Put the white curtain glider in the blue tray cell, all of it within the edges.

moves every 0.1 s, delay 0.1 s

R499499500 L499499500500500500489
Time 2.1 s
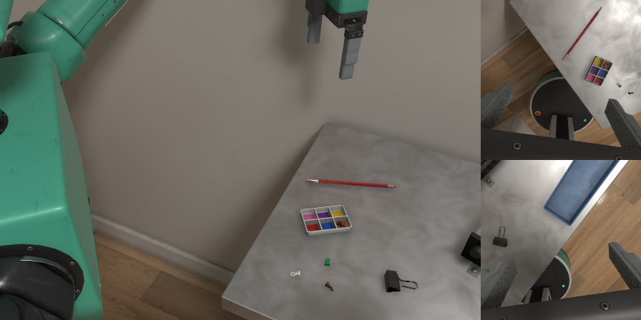C542 R580624328500600500532500405110e527581252 L533607431499600501532501405110e461566487

L498501496500501500500
L496503490500502500489
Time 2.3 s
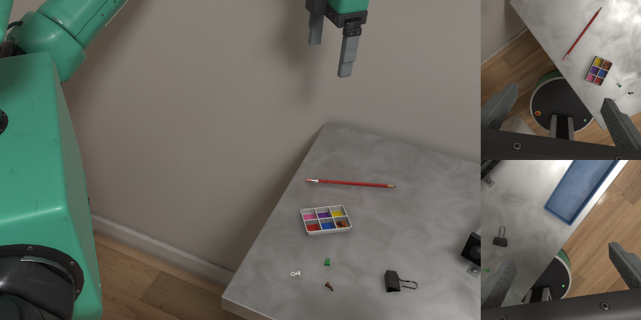C542 R580624328500600500532500405110e527581252 L533607431499600501532501405099e461566487

L493507479500504500500
L490512468500505500489
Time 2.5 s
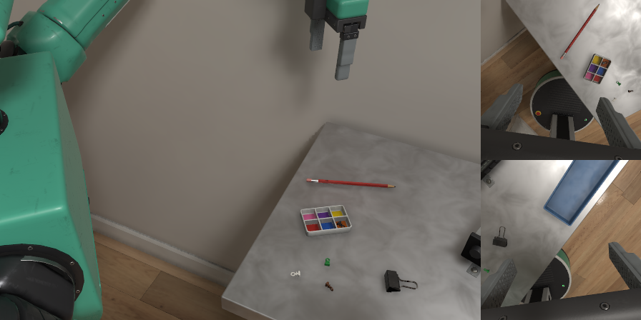C542 R580624328500600500532500405110e527582252 L533608428499600501530501405088e462566487

L489516460500506500500
L488519455500506499489e517500483
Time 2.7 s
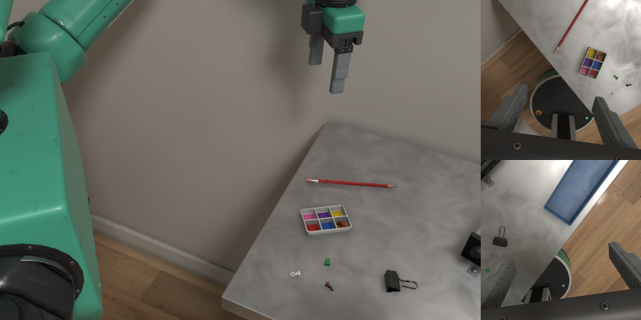C542 R580624328500600500532500405110e527581252 L530613417499600501525501403077e466567483

L487522455499506500500e518501481
L487525456499506500489
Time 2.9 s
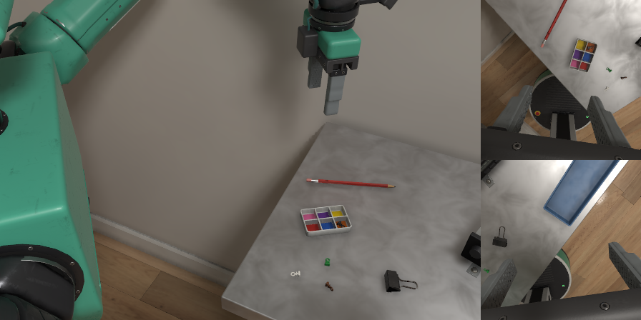C542 R580624328500600500532500405110e527581252 L529616410500600501522501402066e468566482

L488528457499505500500
L489530459500505500489
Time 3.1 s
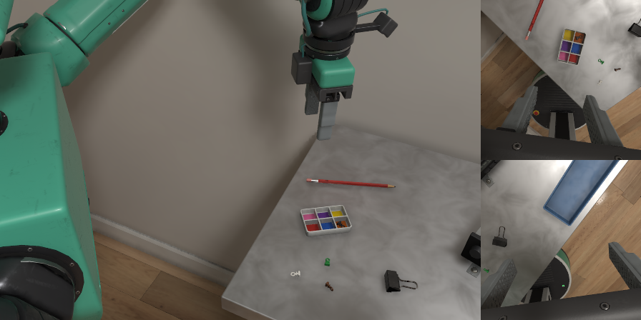C542 R580624328500600500532500405110e527582253 L526622400500600501518501402055e472567477

L489533461500506500500
L489536464499506500489e521512478
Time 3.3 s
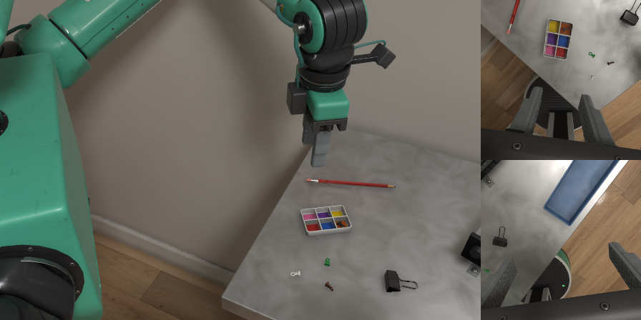C542 R580624328500600500532500405110e527582253 L524629391499600501514501401044e477569473

L490539468499506499500
L491541471499506499495
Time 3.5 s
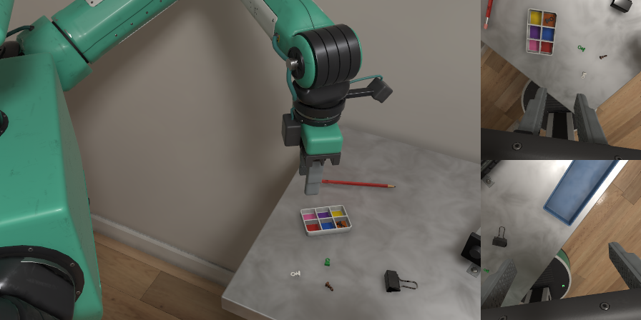C542 R580624328500600500532500405110e527582253 L523637384499600501509501400033e482571468

L492543475499505500500
L494543480500505500500
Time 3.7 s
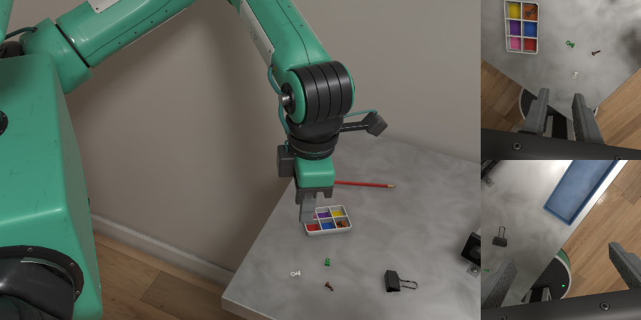C542 R580624328500600500532500405110e527582253 L521646377500600500505500400028e486575463

L495539485500506500500e514519485
L496532490499506499500
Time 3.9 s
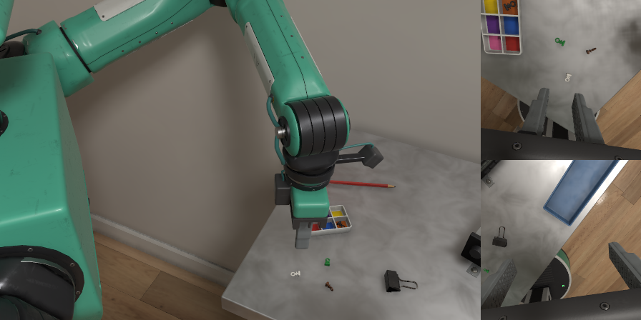C542 R580624328500600500532500405110e527582253 L520656373500600501501501400028e490580460

L497524494499505499500
L498516497500504500500
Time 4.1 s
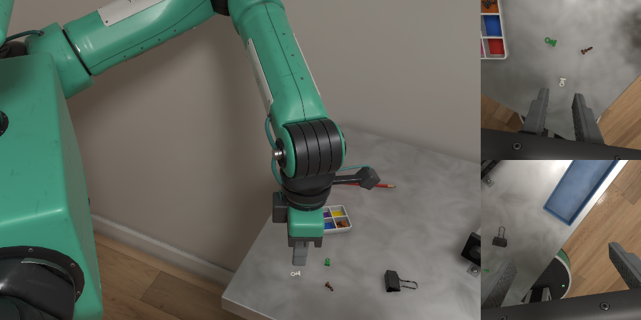C542 R580624328500600500532500405110e527582253 L520662371500600500497500400028e492583457

L499508499500503500500
hold
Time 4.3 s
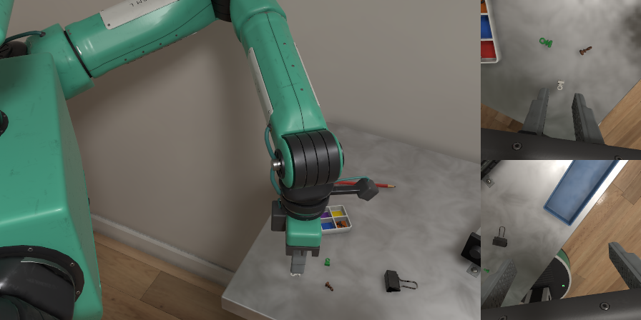C542 R580624328500600500532500405110e527582253 L520666371500600500493500400028e494586456

hold
hold
hold
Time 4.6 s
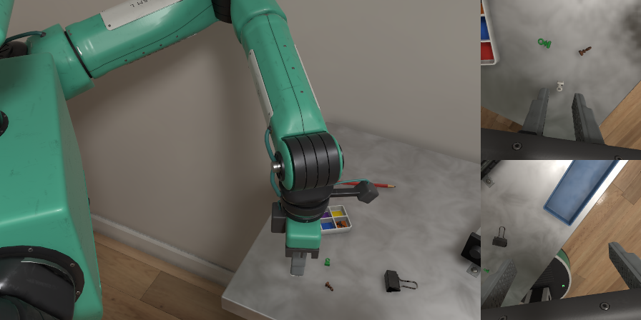C542 R580624328500600500532500405110e527582253 L520666371500600500493500400028e493586456

hold
L498498501
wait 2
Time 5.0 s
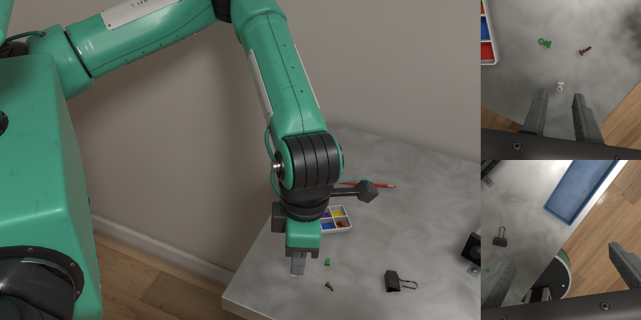C542 R580624328500600500532500405110e527582253 L519665371500600500493500400028e493585456

L499500501
L499503501
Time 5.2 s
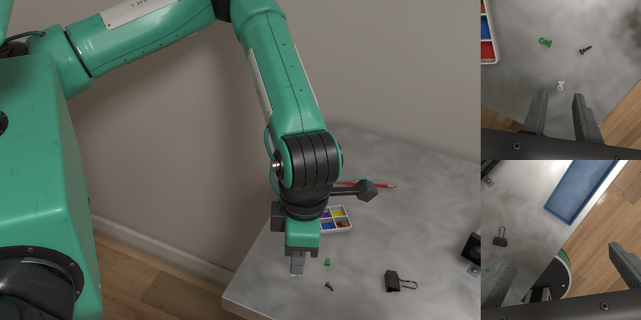C542 R580624328500600500532500405110e527582253 L519665371500600500493500400028e493585456

L500508501
L500512501
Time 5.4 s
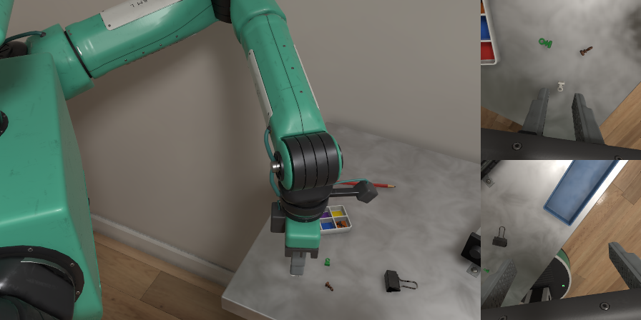C542 R580624328500600500532500405110e527582253 L519667371500600500493500400028e493586456

L500514501500499500500
L499513501
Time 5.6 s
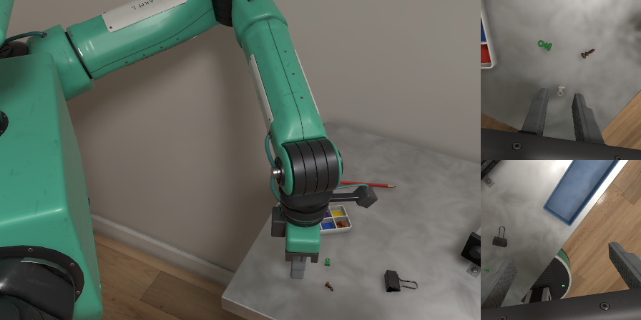C542 R580624328500600500532500405110e527582253 L520670371500600500493500400028e494587456

L499510500
L499506500
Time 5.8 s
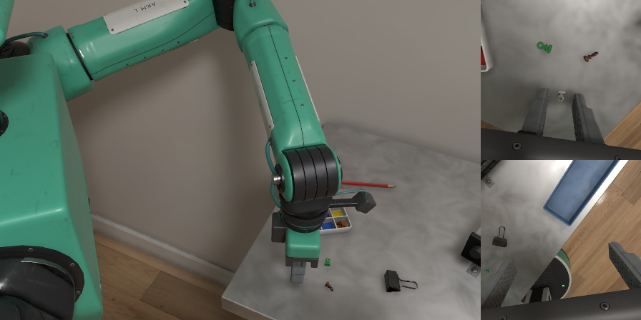C542 R580624328500600500532500405110e527582253 L520672371500600500494500400028e494589456

L499504501
hold
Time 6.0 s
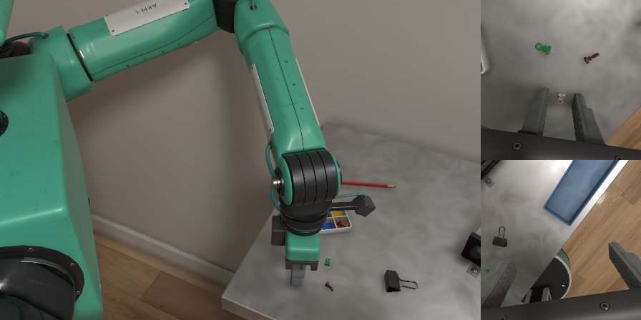C542 R580624328500600500532500405110e527582253 L520674371500600500494500400028e495590456

hold
L499499500500500500472
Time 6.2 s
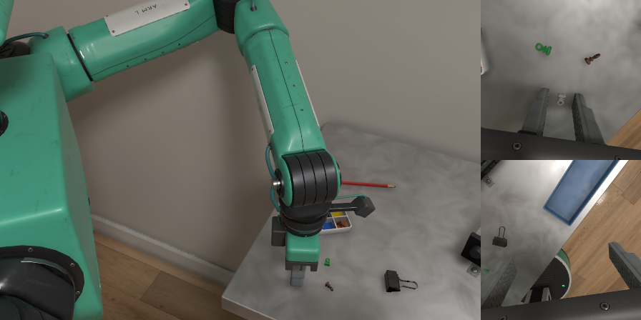C542 R580624328500600500532500405110e527582253 L520674371500600500494500400028e495590456

hold
hold
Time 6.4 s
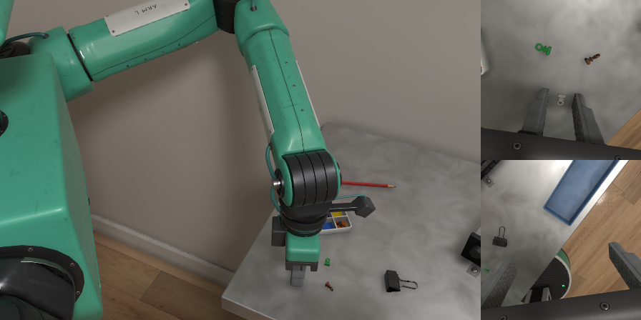C542 R580624328500600500532500405110e527582253 L520674371500600500494500400018e495590456

hold
hold
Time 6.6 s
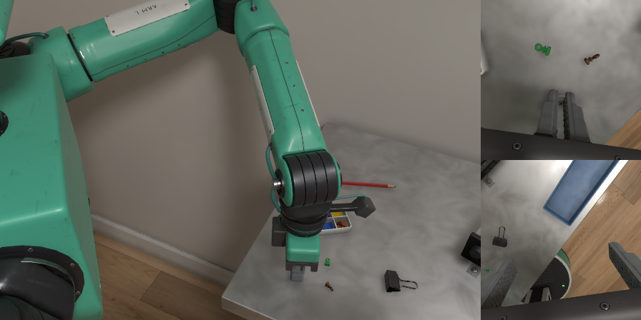C542 R580624328500600500532500405110e527582253 L520674371500600500494500400008e495591456

hold
L499494501500499500500
L500488503500498500500
L504481509500496499500
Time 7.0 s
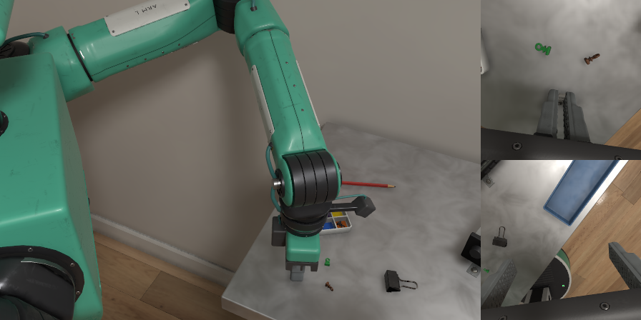C542 R580624328500600500532500405110e527582253 L520673371500600500495500400008e495590456

L509477516500496499500e491487514
L516478526500496500500e489490519
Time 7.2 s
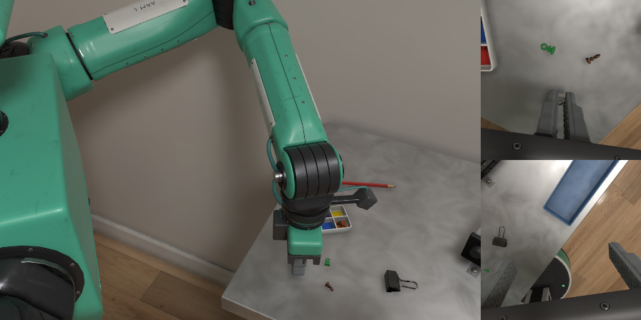C542 R580624328500600500532500405110e527582253 L521670373500600500497500400008e494588457

L521485533500496501500e489497522
L521494534500496500500e490502521
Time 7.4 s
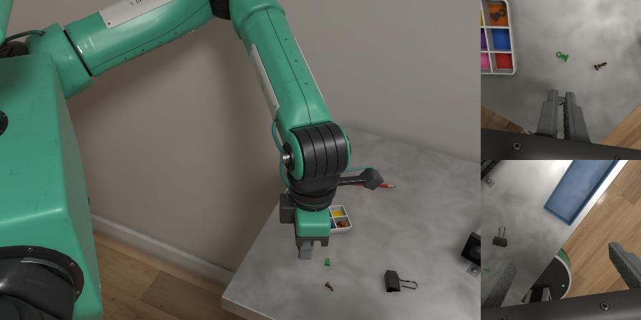C542 R580624328500600500532500405110e527581253 L524665378500600500500500400008e491585461

L520501532500495500500e492505518
L517506527500495500500e495507513
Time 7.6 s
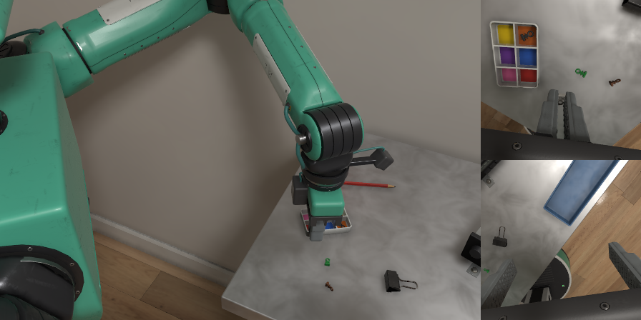C542 R580624328500600500532500405110e527581253 L529664385500600500503500400008e489586466

L513509522500496499500
L508511515500496499500
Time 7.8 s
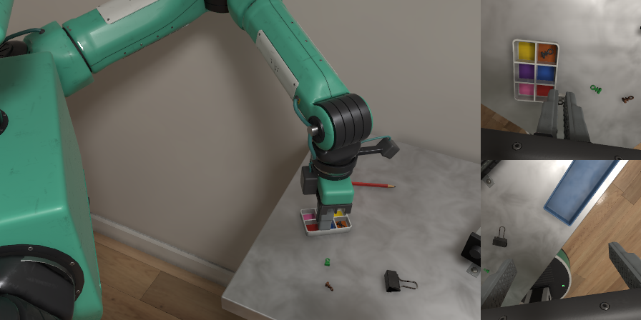C542 R580624328500600500532500405110e527581252 L533665391499600500507500400008e487587469

L505512510500496500500
L503509505500496500500
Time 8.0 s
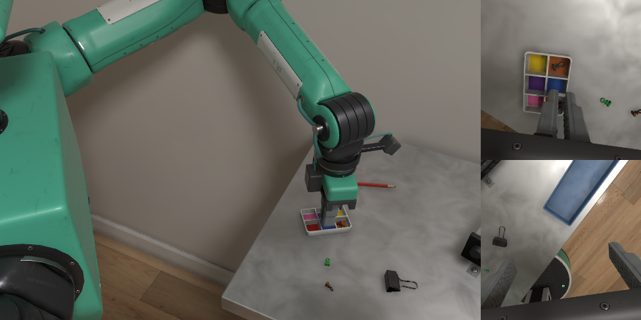C542 R580624328500600500532500405110e527581252 L535667395500600500510500401008e487588471

L501506503
L499502501500499499500
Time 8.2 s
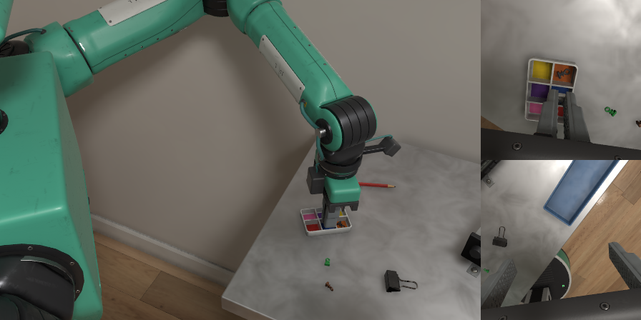C542 R580624328500600500532500405110e527581252 L536670396500600500513500401008e487590471

hold
hold
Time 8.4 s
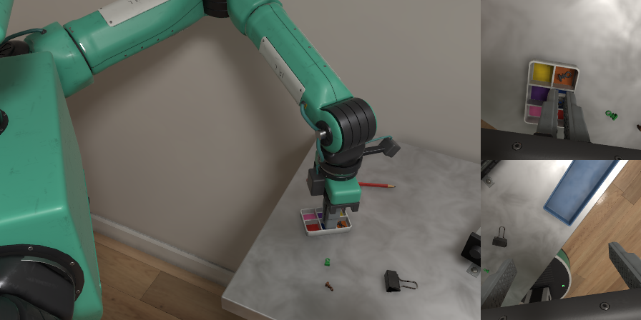C542 R580624328500600500532500405110e527581252 L536671396500600500514500401008e487590471

hold
L499500501500500500510
L499500501500500500506
hold
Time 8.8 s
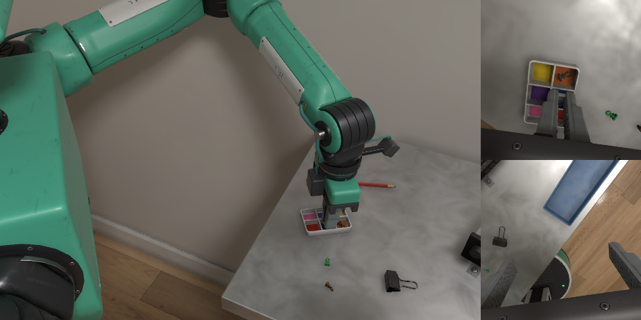C542 R580624328500600500532500405110e527581252 L536671396500600500514500401008e487590471

hold
hold
